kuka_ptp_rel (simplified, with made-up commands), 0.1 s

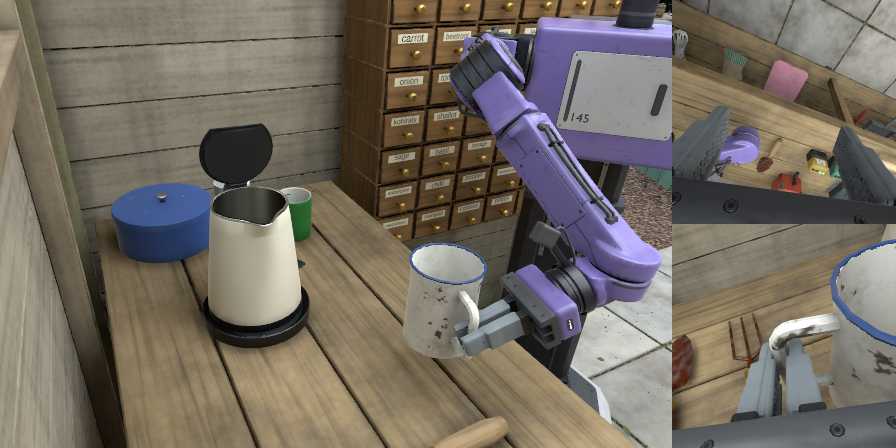R joints 99 2 47 65 24 111 92, 668 -191 935, 49 -77 -40, -85 -53 -2, 11. L joints 152 55 70 118 -16 -110 65, 380 163 1220, 21 -13 -97, 53 85 0, 94. Torso joints 750. Camera 1189 -200 1360, -83 -27 -48, -33 95 3

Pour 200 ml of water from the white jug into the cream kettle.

R: PTP_REL {A1 -1.30, A2 -0.74, A3 -0.22, A4 -0.02, A5 -0.41, A6 -0.01, A7 1.03}
R: GRIP(0.0)
